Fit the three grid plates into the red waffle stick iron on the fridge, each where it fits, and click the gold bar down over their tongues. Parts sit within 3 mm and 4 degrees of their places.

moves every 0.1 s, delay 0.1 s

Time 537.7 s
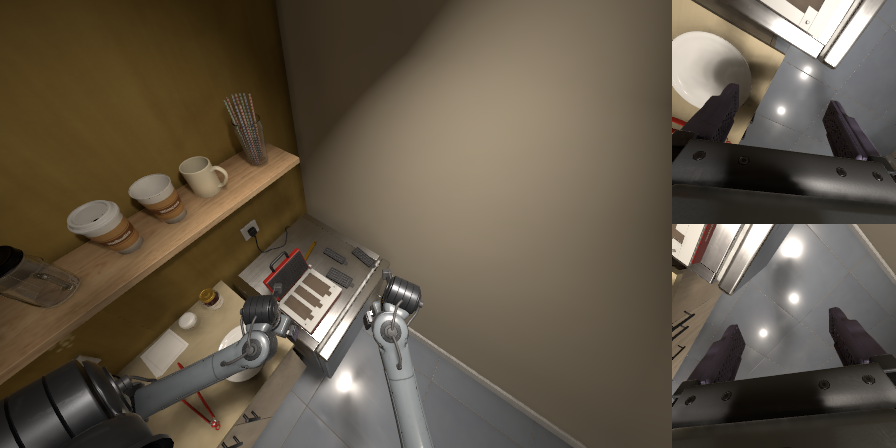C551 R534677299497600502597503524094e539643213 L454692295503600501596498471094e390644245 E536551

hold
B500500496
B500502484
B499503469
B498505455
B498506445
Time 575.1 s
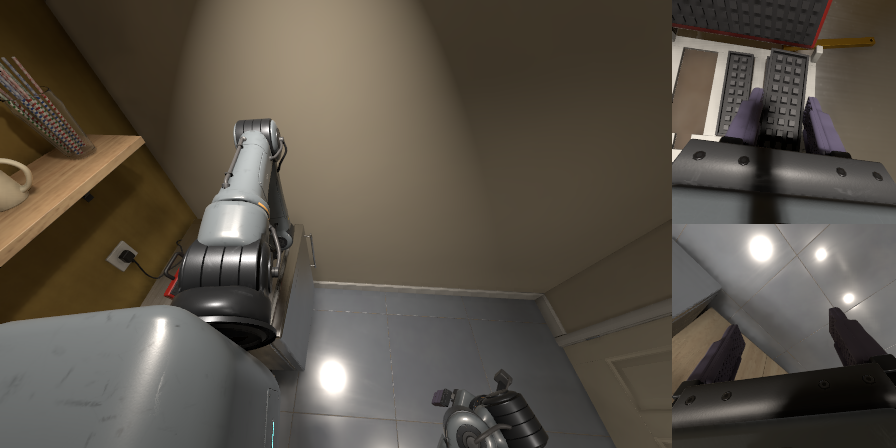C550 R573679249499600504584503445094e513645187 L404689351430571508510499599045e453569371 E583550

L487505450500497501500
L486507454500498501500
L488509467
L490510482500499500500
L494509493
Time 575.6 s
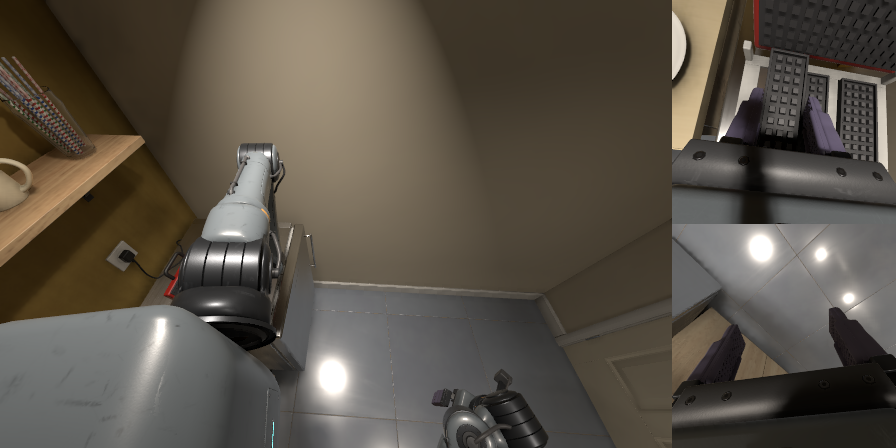C550 R573679249499600504584503445094e513645187 L397692326429571505506500600045e450584370 E583550

L494506498
L495503500
hold
L499499502
hold
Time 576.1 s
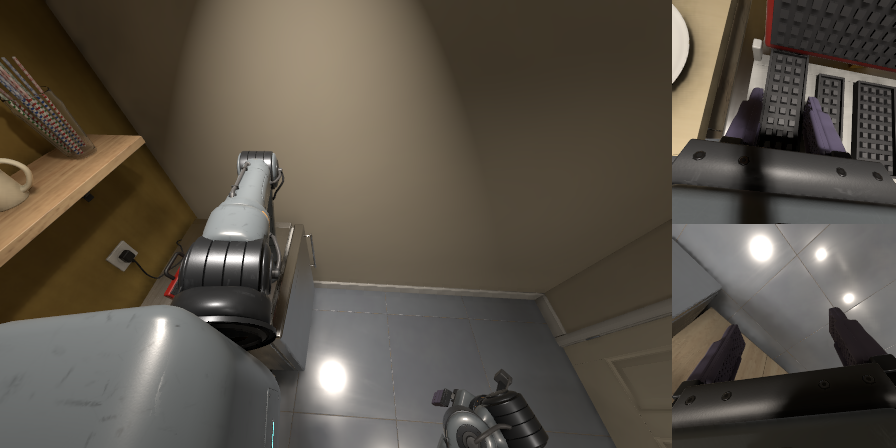C550 R573679249499600504584503445094e513645187 L396696324430571504506500600045e449587369 E583550

hold
hold
hold
L500500501
hold
L500502500
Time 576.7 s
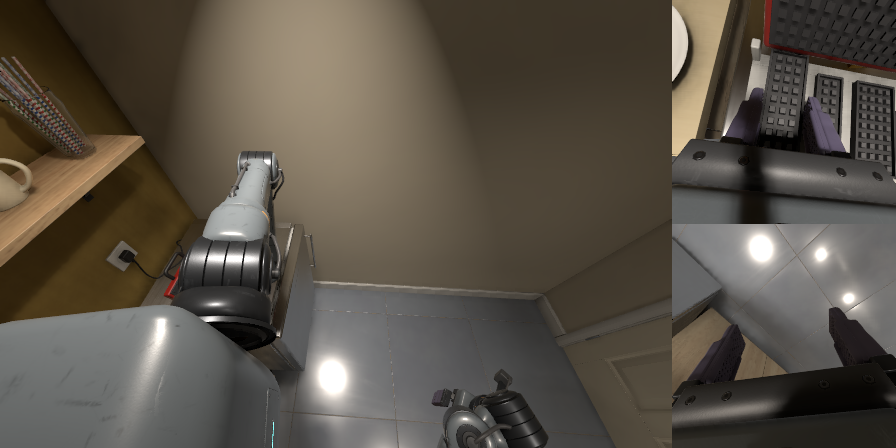C550 R573679249499600504584503445094e513645187 L396696325429571504506500600045e449587369 E583550

L500504500
L500506500
L500506500
L501505500
L501504500
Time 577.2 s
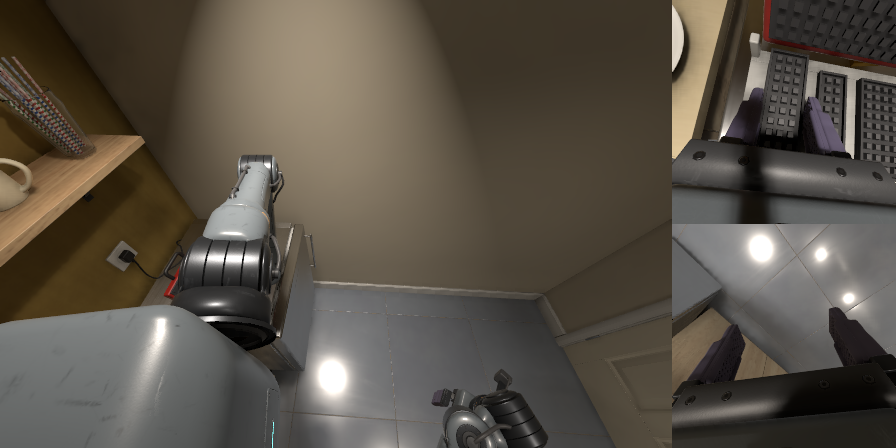C550 R573679249499600504584503445094e513645187 L395698325429570504506500600045e449590369 E583550

L501504500
hold
L500503500
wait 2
L500502500
L500500500
L500498500
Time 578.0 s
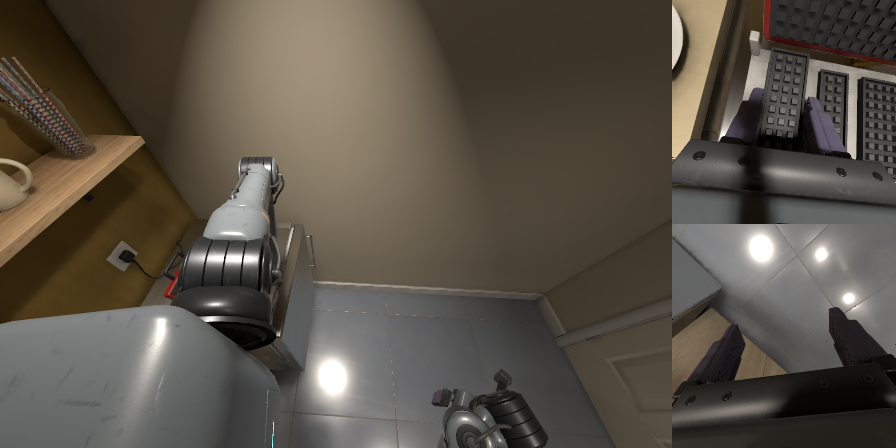C550 R573679249499600504584503445094e513645187 L395699325429570504505500600045e449591368 E583550

L500495500
L500492500
L500492500
L500495500
L500497500
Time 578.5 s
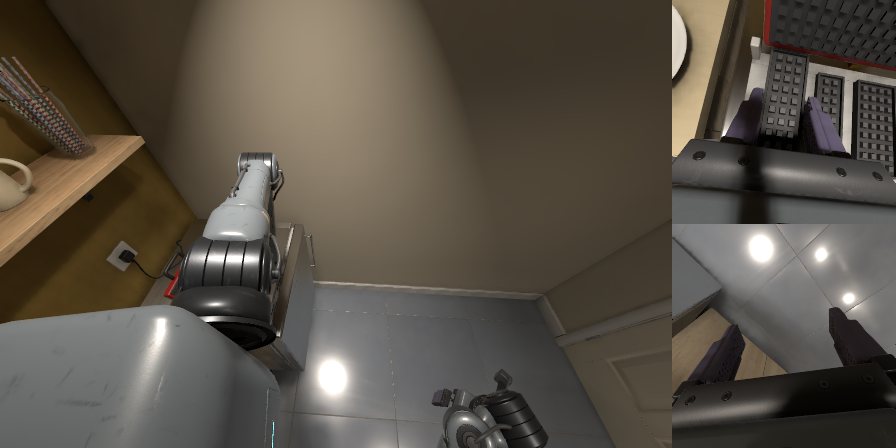C550 R573679249499600504584503445094e513645187 L396696325429571504506500600045e449588369 E583550

hold
L499498501
hold
hold
L499499501
L499500501500501500500
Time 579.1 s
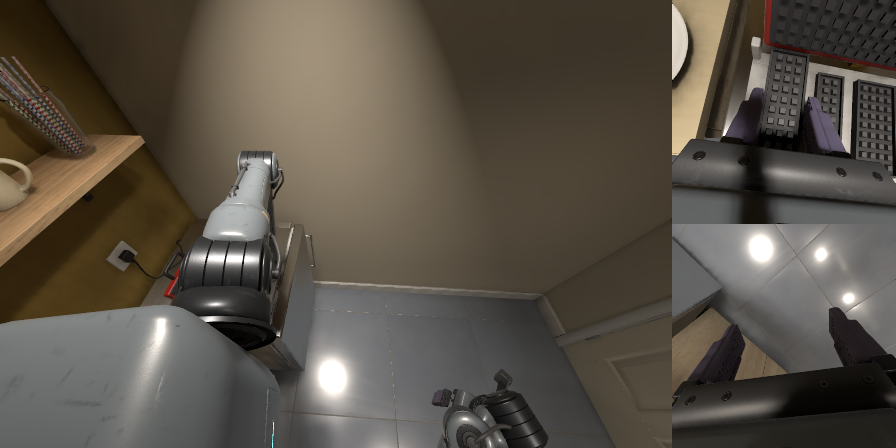C550 R573679249499600504584503445094e513645187 L396696325430571504505500600045e449587369 E583550

L499502501500501499500
L500504500500500498500
L501505499
L501505500500500499500
L501505500
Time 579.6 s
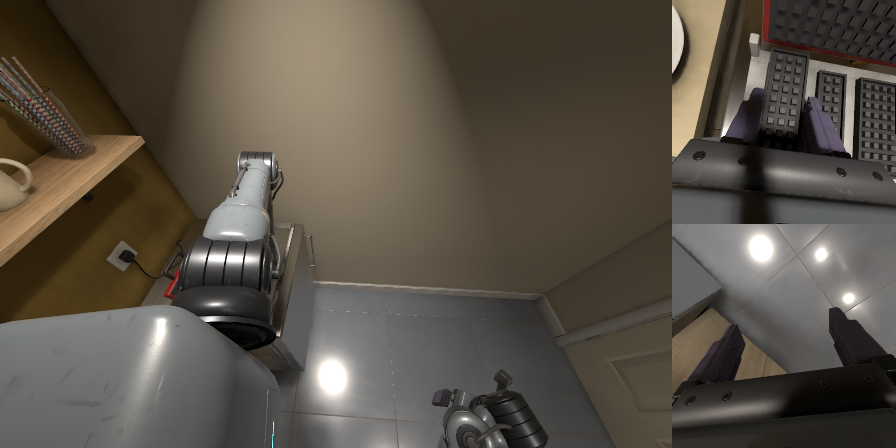C550 R573679249499600504584503445094e513645187 L396698325431573504506500600045e449588369 E583550

L500505500
hold
L500504500
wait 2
L500501500
L501499500
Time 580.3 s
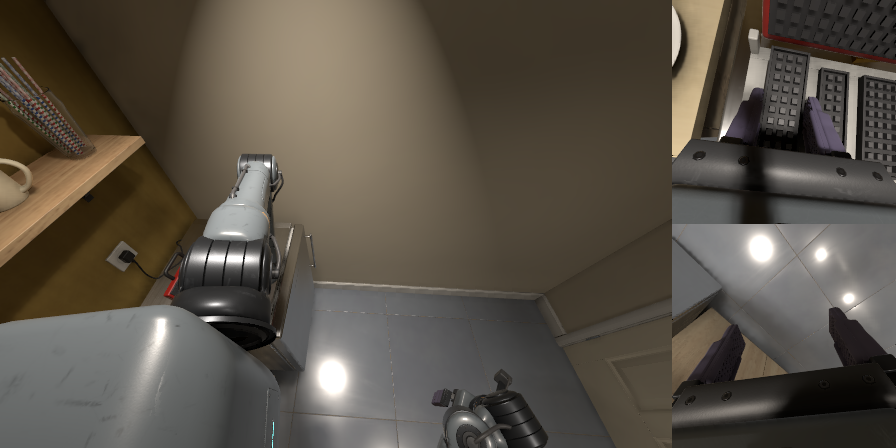C550 R573679249499600504584503445094e513645187 L396699325431572504506500600045e449589369 E583550

L502495500
L503492499
L504492500
L506495500
L506497499
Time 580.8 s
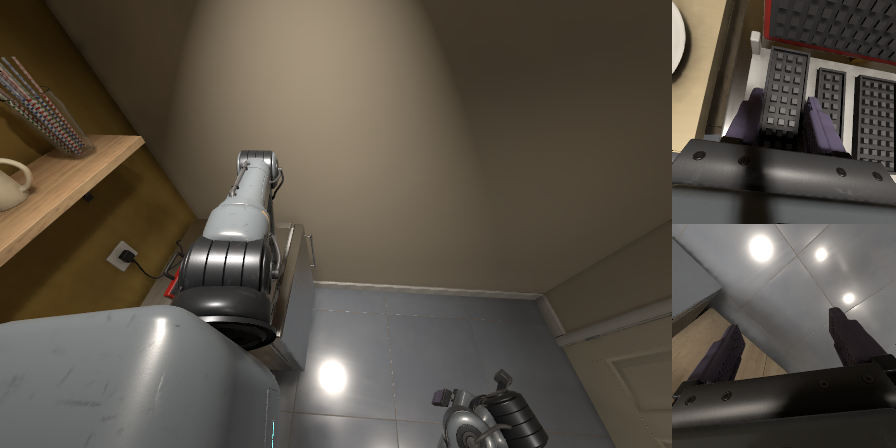C550 R573679249499600504584503445094e513645187 L397697325432573504506500600045e449586369 E583550

L505498499
hold
hold
hold
L500500500500500499500
L500501500
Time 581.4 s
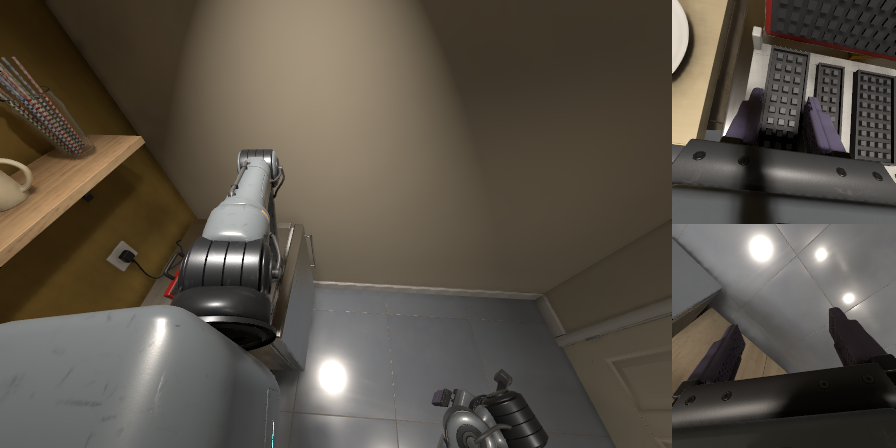C550 R573679249499600504584503445094e513645187 L399696324432573504506500600045e450586369 E583550

L499502501500500498500
L500503500500500497500
L500504500
L500505500500500499500
L500506500
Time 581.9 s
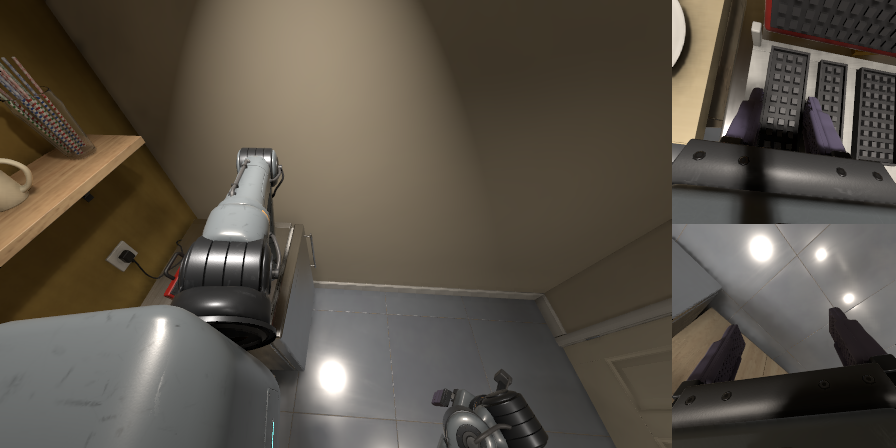C550 R573679249499600504584503445094e513645187 L399697324435576504506499600045e449586369 E583550

L500505501
L500503501
L500502500
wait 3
L500501500
L500500500
L499499500500499500500
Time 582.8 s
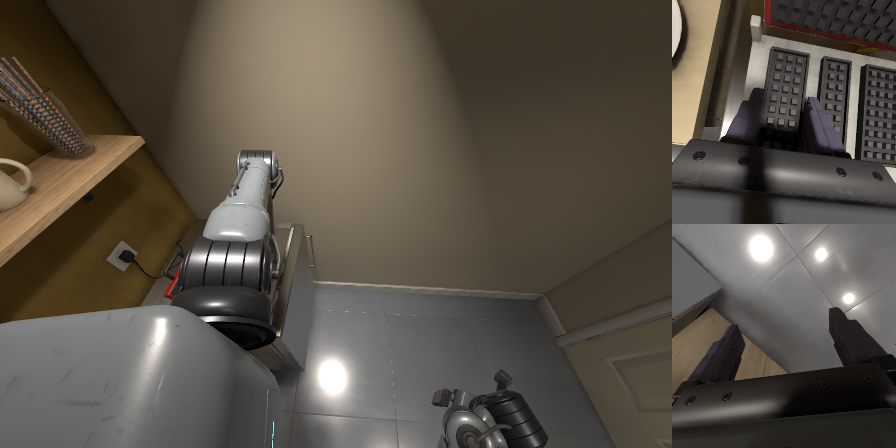C550 R573679249499600504584503445094e513645187 L399699324435576504506500600045e449587369 E583550

hold
hold
L500500500500500501500
L500501500500500502500
L501501500500500502500
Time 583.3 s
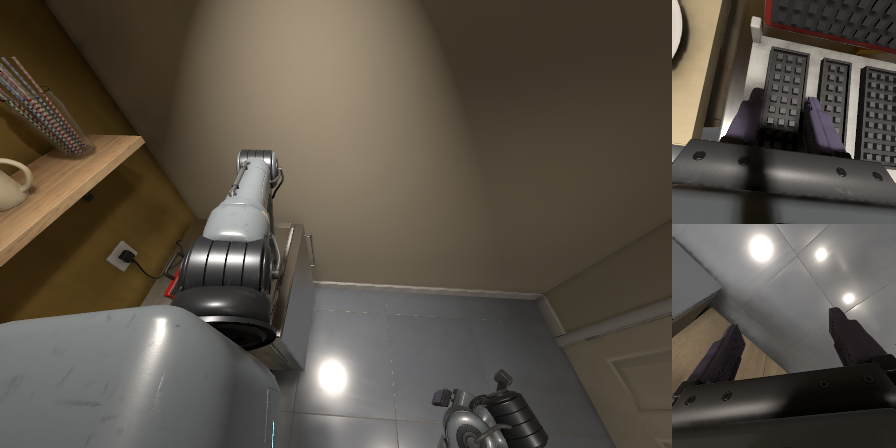C550 R573679249499600504584503445094e513645187 L398699325435576504505500600045e449586369 E583550

L501501500500500502500
L500501501500500502500
L500501500
hold
hold
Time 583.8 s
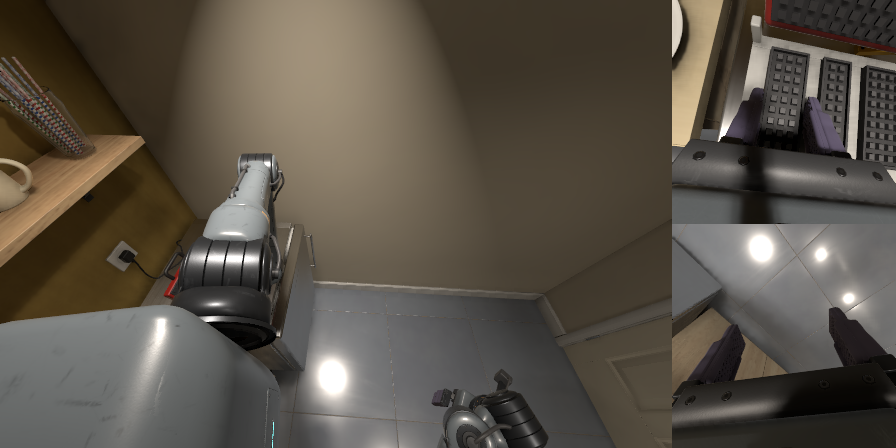C550 R573679249499600504584503445094e513645187 L399700325432574504505500600045e449589369 E583550

L500501500500500500510
L500501500500500500508
hold
hold
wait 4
L500497500
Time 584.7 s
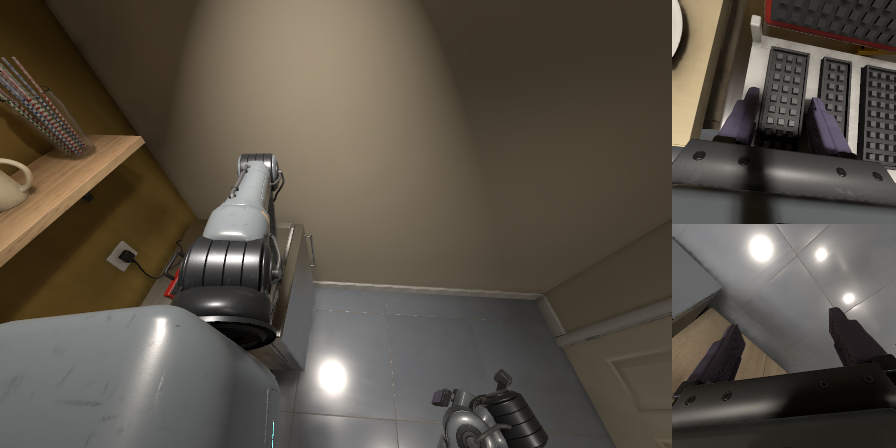C550 R573679249499600504584503445094e513645187 L399700325432574504505500600053e449589369 E583550

L500494502
L502489507
L505485514500501500479
L507485528500506498500
L507487539499510496500
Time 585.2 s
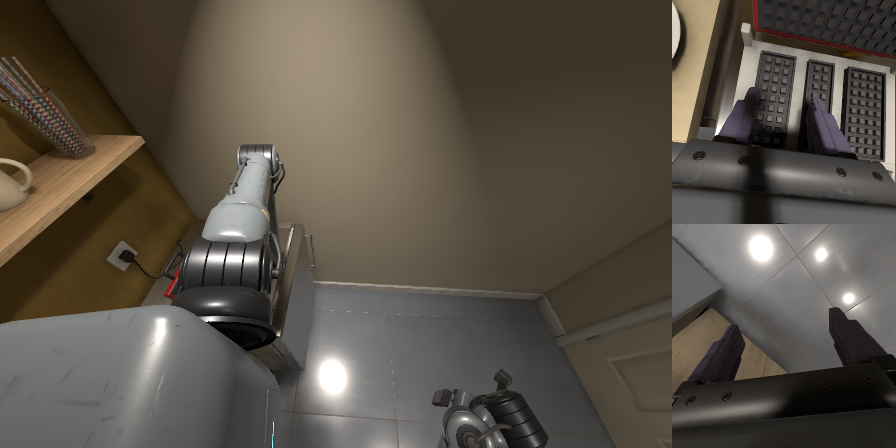C550 R573679249499600504584503445094e513645187 L400695329433574505507500600053e450583370 E583550

L504491541499513494500
L500496539499516493500
L497498537498516493500
L496499537498516493500
L495499538497517493500
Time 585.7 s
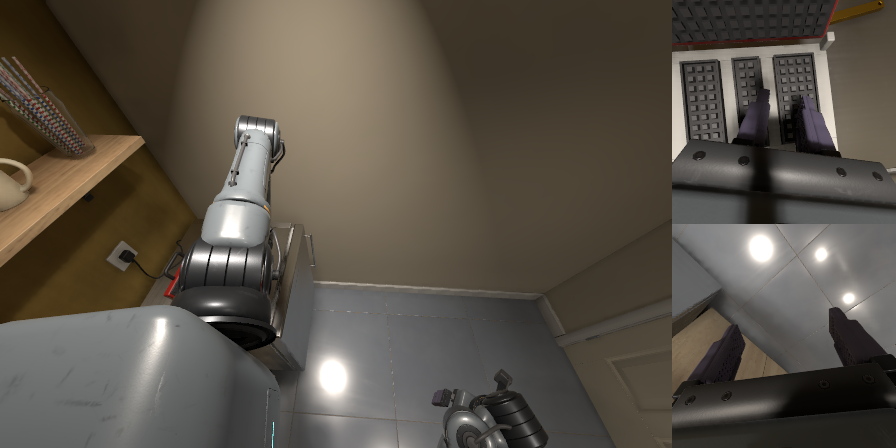C550 R573679249499600504584503445094e513645187 L401691351445581519534500594032e454567371 E583550

L492500537497517494500
L490501536497516494500
L489501535496516494500
L487501535496517494500
L486502535495517494500
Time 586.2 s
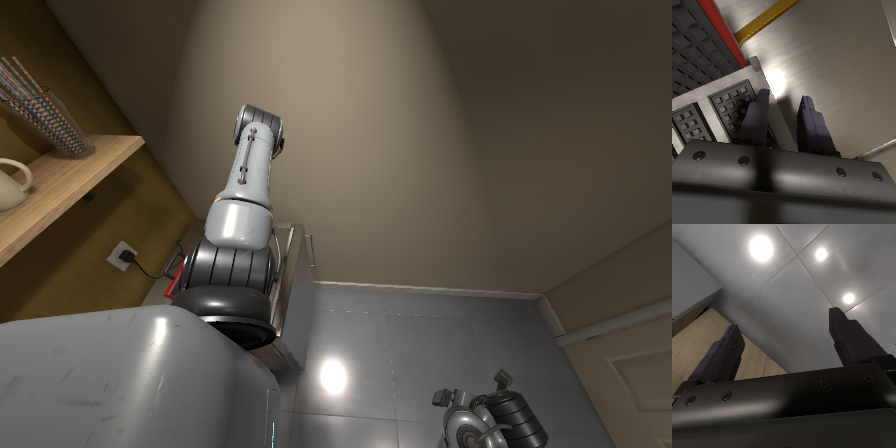C550 R573679249499600504584503445094e513645187 L396692372462588529562501579032e455562371 E583550

L484502533495516494500
L482502532495516495500
L479502530495516495500
L477502530495516495500
L474503527494516496500
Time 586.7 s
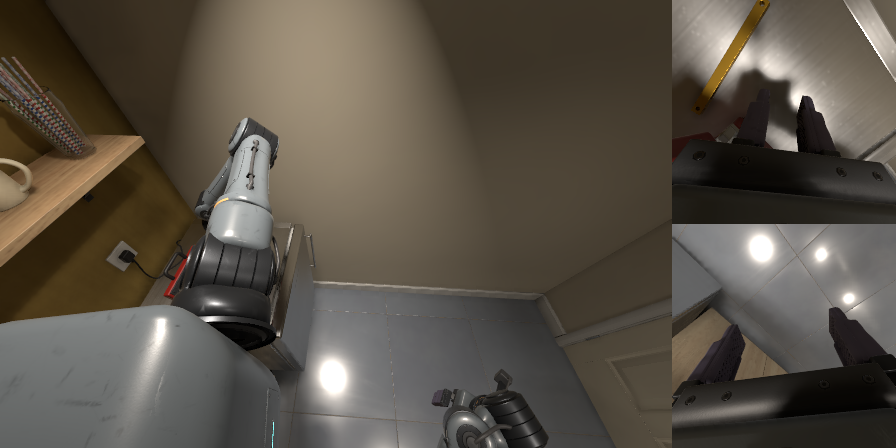C550 R573679249499600504584503445094e513645187 L385693390481594528583500556032e450570371 E583550

L472504524494516497500
L469504519494516498500
L467505512495516498500
L468507501495514498500
L471509491496512498500
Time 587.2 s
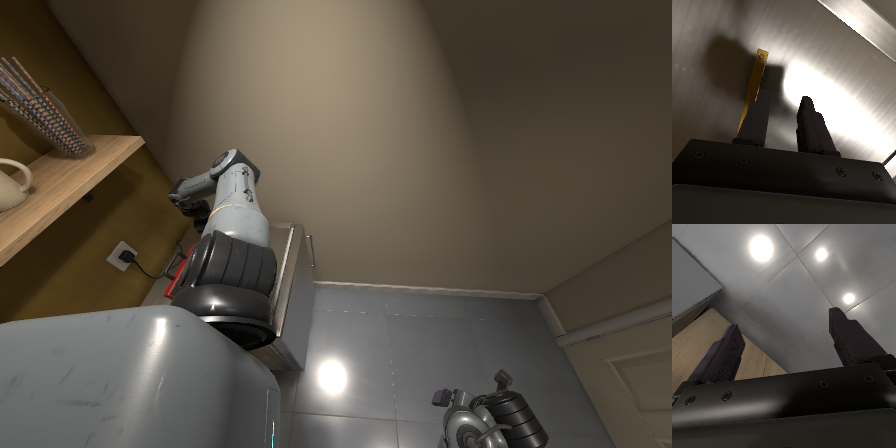C550 R573679249499600504584503445094e513645187 L369695399493598520596501528032e435587366 E583550

L479511486498508499500
L487512486499504500500
L495509492500502500500
L498505497500501500500
L500502500
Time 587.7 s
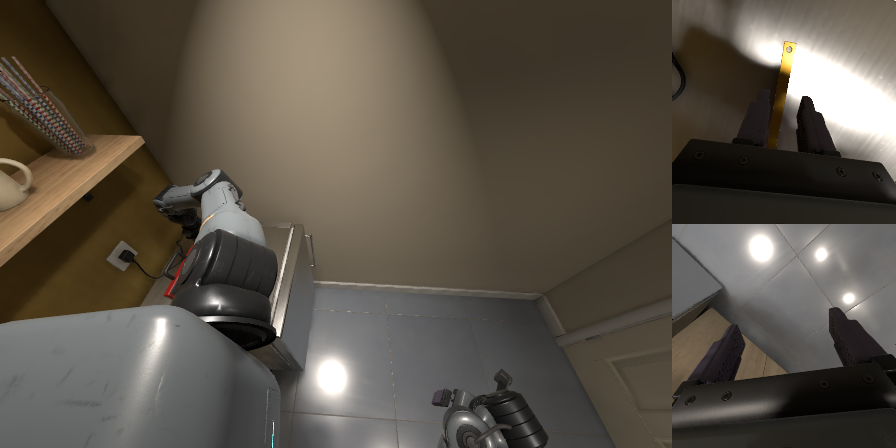C550 R573679249499600504584503445094e513645187 L360701393497598517599500517032e423596358 E583550

L500501500
hold
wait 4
L500504499
L501508497499500500500
L501514495498500499500
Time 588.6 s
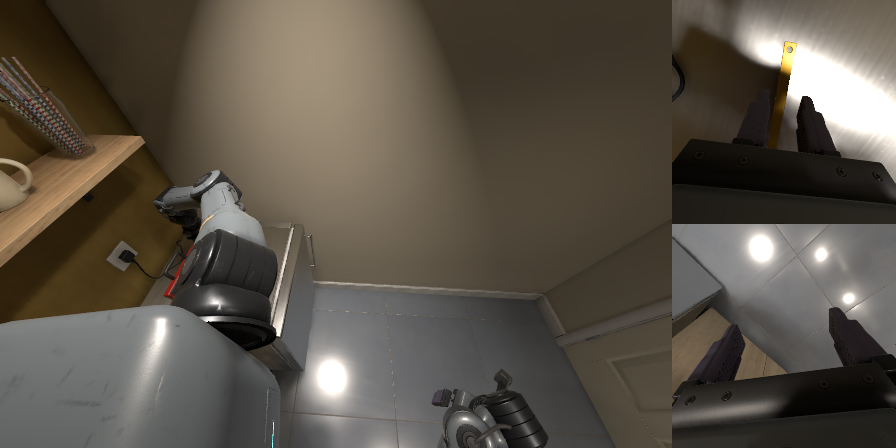C550 R573679249499600504584503445094e513645187 L360702393497598517599500517032e422597357 E583550

L501519495
L500522494498500500500
L501522496
L500517497
L500512499500500499500
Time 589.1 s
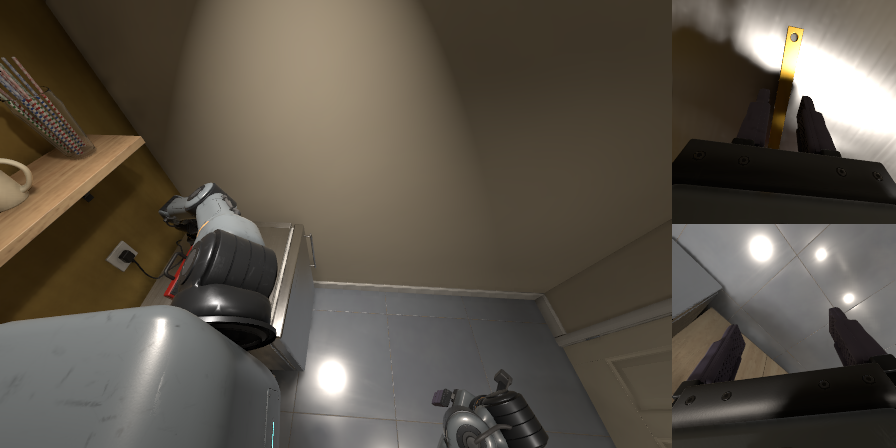C550 R573679249499600504584503445094e513645187 L361712391497599514599500517032e418603351 E583550

L501508500
L500505500
L500502501
hold
hold
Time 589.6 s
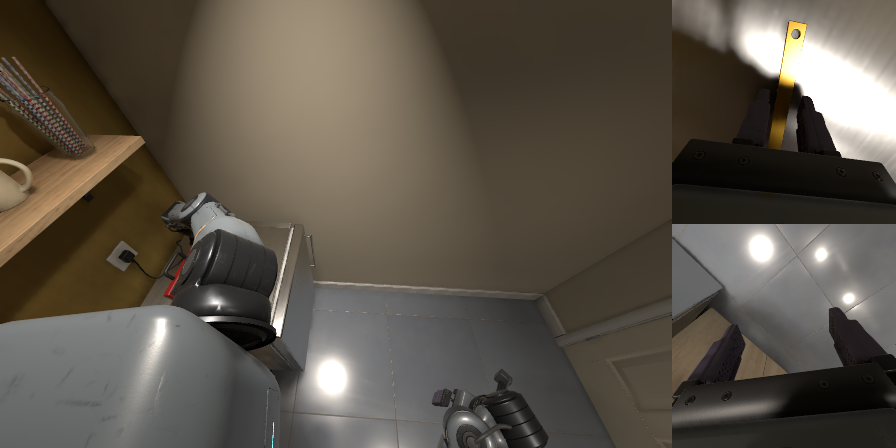C550 R573679249499600504584503445094e513645187 L361716390498599514599499517032e414607347 E583550

L500500499500500500468
hold
hold
hold
hold
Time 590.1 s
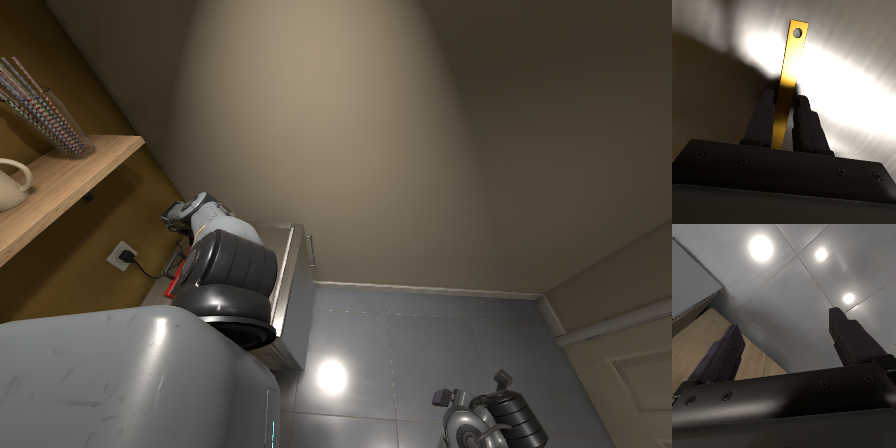C550 R573679249499600504584503445094e513645187 L361716390498599514599499517017e414606347 E583550

hold
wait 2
L500495501
L501488503
L503477509
L506468516
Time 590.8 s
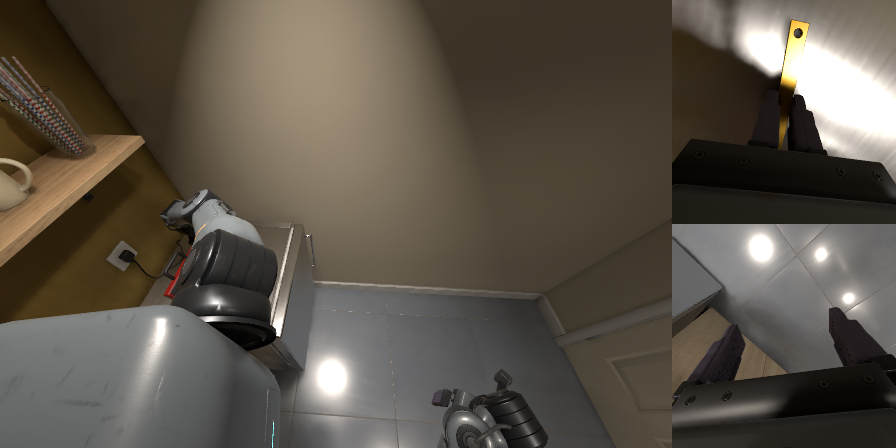C550 R573679249499600504584503445094e513645187 L361714391498599514599499517015e416605350 E583550

L512465526499502500500
L520468533499503500500
L529474531500503500500
L537480524500503500500
L543486513500503500500
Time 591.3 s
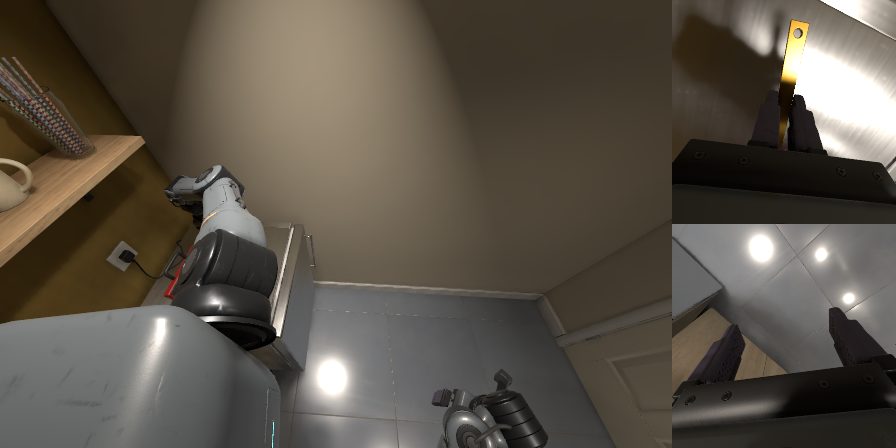C550 R573679249499600504584503445094e513645187 L370697404499599514599500513015e426593360 E583550

L545489500500503500500
L545493484500503500500
L544496472499503500500
L540498463499504500500
L535499458499504500500
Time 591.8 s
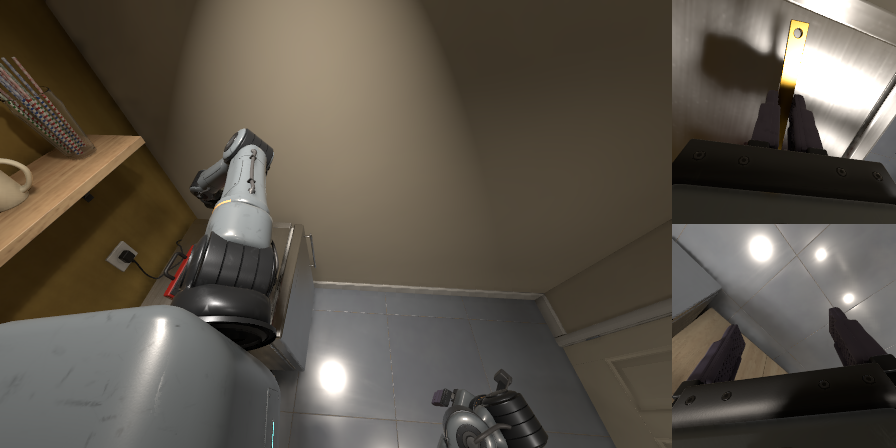C550 R573679249499600504584503445094e513645187 L394691401499599515600500507015e447574370 E583550

L530500454499503500500
L526500452499503500500
L522501450499504499500e503486499
L519502449499504499500e499493499
L515502448499503500500e500501500
